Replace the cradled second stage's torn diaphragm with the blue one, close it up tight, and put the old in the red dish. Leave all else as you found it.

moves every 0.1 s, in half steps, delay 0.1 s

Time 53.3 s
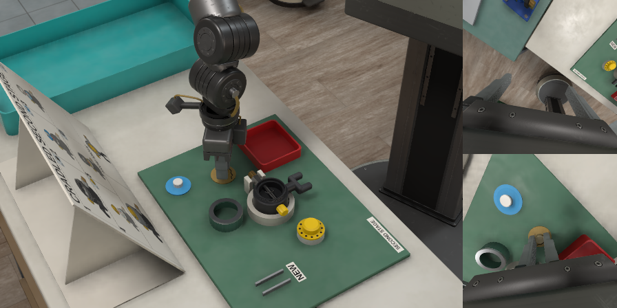C545 R489754489500600500513500599016e475653542 L596701417500600500420500560110e651623446

hold
hold
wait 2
R500500500
hold
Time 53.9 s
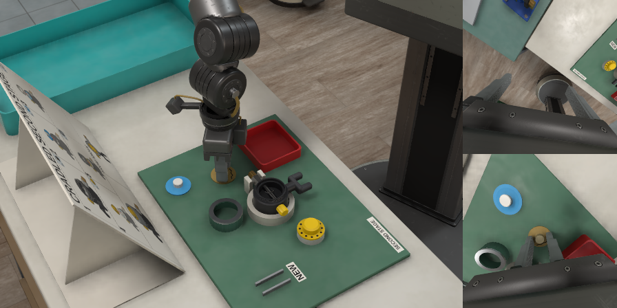C545 R489754489500600500513500599026e475653542 L596701417500600500420500560110e651623446

hold
R497478499
R488456496
R456450486
R424458478500500500506
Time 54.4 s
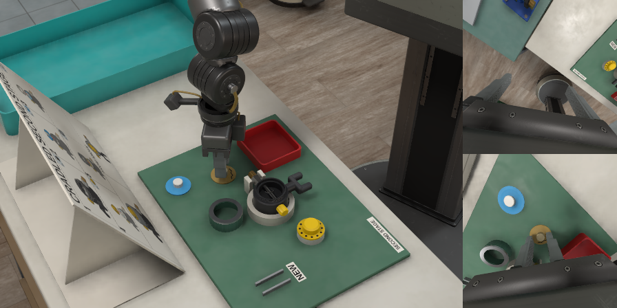C545 R488749489500600500513500599026e475650543 L596701417500600500420500560110e651623446

R411476474
R421494477
R445508484
R472512491
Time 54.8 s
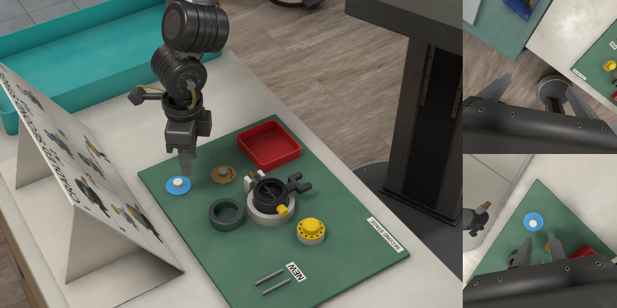C545 R472744484501600500513500599032e476650542 L596701417500600500420500560110e651623446

R491510497
R496508501
hold
R500502500
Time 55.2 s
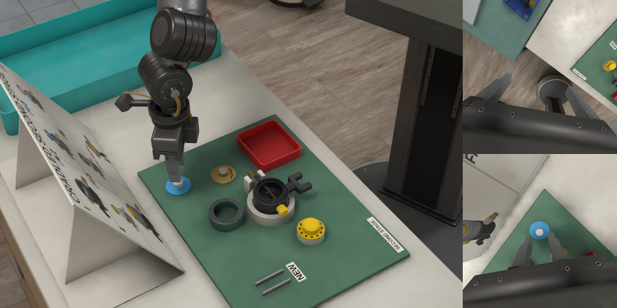C545 R468746483500600500513500599032e476652541 L596701417500600500420500560110e651623446

hold
hold
R500500500
R500508500
R502524499
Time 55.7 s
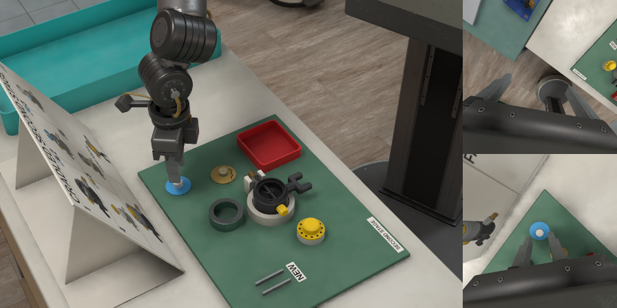C545 R468746483500600500513500599032e476652541 L596701417500600500420500560110e651623446

R502532499
R500530500
R500520500
R500512500
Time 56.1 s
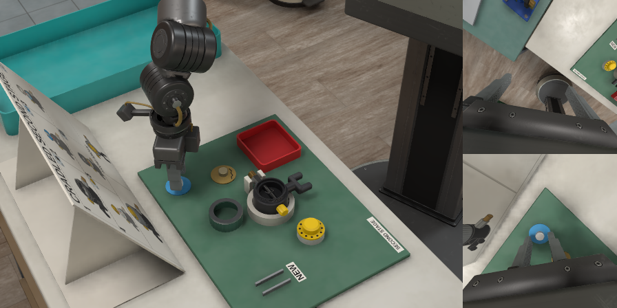C545 R468752483500600500513500599032e475655540 L596701417500600500420500560110e651623446

R500506500
hold
hold
R500500500500500500468
hold
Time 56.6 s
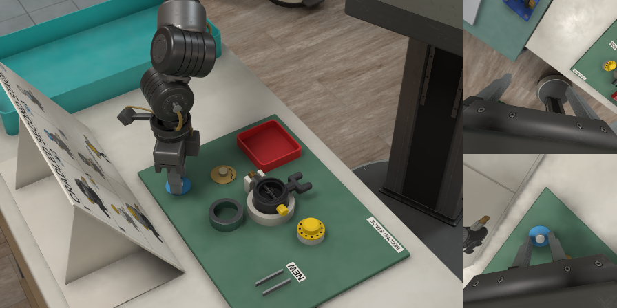C545 R468753483500600500513500599032e475657540 L596701417500600500420500560110e651623446

hold
hold
hold
hold
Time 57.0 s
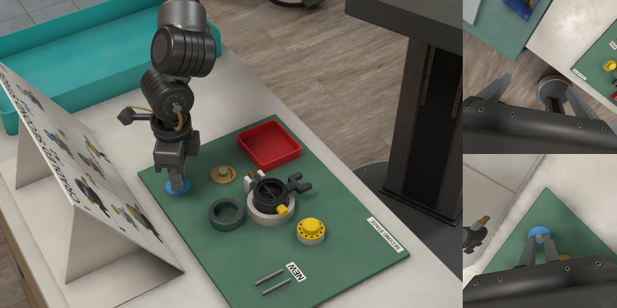C545 R468753483500600500513500599017e475657540 L596701417500600500420500560110e651623446

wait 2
R506484498
R518466495
R541456486
R566454479
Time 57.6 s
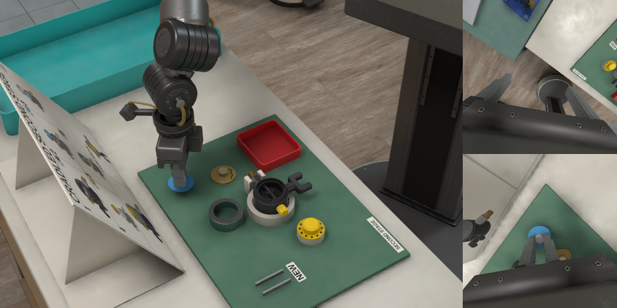C545 R471749482500600500513500599017e476654540 L596701417500600500420500560110e651623446

R583458472
R590462469
R595466468
R595470468
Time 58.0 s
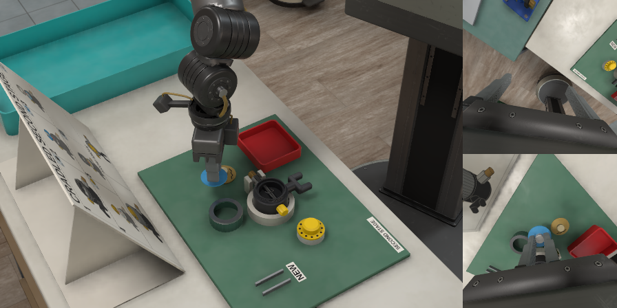C545 R488741476500600500513500599017e482649535 L596701417500600500420500560110e651623446

R590476469
R584482471
R566492479
R544502486
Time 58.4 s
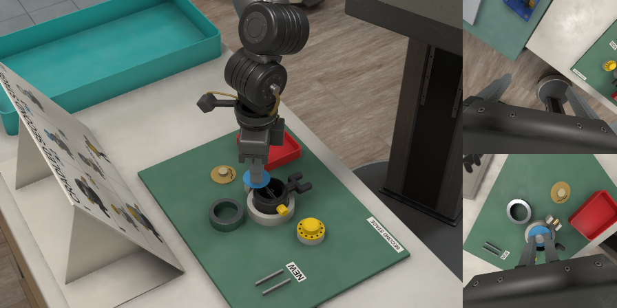C545 R506736470500600500513500599017e492646529 L596701417500600500420500560110e651623446

R521510492
R508514497
R500514500
R498510501
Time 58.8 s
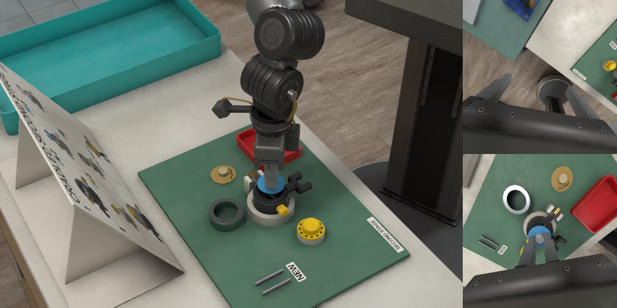C545 R510738468500600500513500599016e496647526 L596701417500600500420500560110e651623446

hold
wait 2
R500500500
R500504500
R500506500
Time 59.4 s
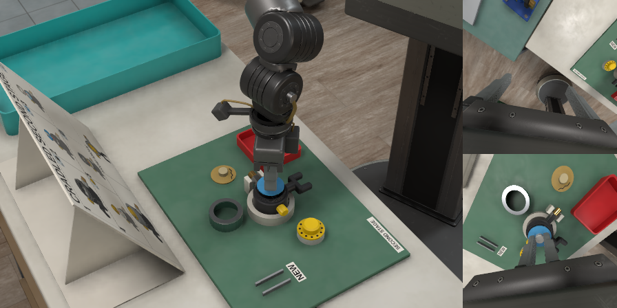C545 R510739468500600500513500599016e495648526 L596701417500600500420500560110e651623446

R500508500
R500510500
R500512500
R501510502
